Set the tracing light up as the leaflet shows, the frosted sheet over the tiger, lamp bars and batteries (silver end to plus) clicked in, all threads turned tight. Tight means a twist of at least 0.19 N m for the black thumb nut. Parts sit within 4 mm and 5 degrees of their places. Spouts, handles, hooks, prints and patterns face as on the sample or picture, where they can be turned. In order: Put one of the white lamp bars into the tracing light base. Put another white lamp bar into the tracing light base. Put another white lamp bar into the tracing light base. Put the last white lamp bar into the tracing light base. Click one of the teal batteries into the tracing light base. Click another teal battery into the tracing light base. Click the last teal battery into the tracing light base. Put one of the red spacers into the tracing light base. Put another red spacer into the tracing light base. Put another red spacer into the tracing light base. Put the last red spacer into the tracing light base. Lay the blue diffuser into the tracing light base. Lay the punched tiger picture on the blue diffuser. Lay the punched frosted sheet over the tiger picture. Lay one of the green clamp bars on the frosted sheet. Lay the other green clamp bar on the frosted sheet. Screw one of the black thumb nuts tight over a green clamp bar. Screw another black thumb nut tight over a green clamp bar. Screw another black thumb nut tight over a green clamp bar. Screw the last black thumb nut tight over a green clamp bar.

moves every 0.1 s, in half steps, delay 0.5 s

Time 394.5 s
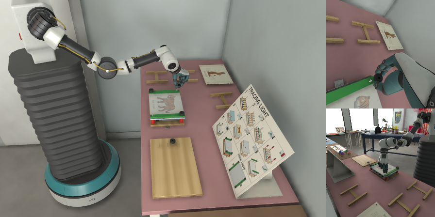C538 R525700556500600500567500574017t515529624i524560626m506561625r490542556l478542551e432657529

R480506504
R488508503
R496508502502500499500
R498510501
R498508501
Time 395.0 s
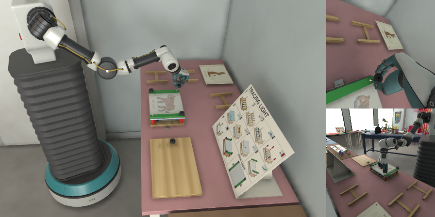C538 R524700556500600500567500574017t515529624i524560626m506561625r490542556l478542551e430658528

R498506501i497486494
R496506502
R496504500
R496502502
